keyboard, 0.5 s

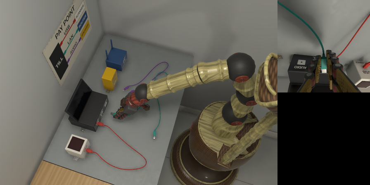R -117 1300 559, -47 88 1, -7 -3 -100, 14. Camera 1408, -1 88 47, 100 1 0

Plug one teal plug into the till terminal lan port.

> a38 f40 w14 k3 e11 l24 x6
